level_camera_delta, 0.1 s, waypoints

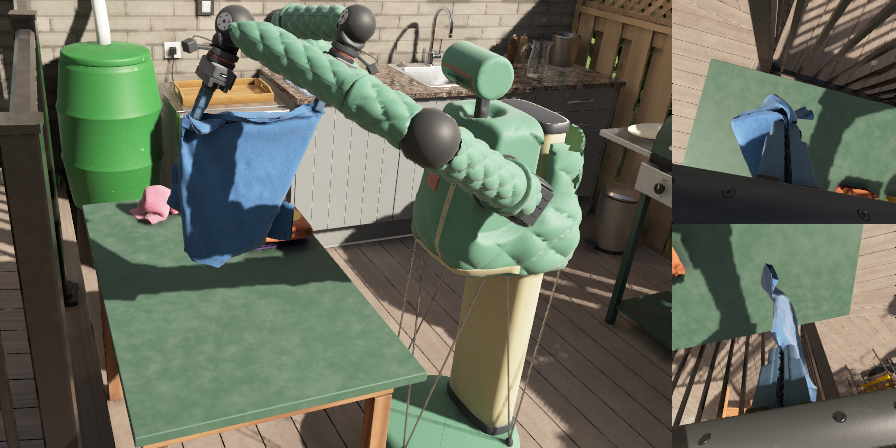R -11 475 1620, -38 91 -17, 41 0 -91, 3. L -278 475 1500, -39 91 -17, -41 0 91, 3. Base. Camera 1856, 3 44 90, 100 -7 0

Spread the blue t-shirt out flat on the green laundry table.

R500500499500500500503 L500500500500500500498 B500500500
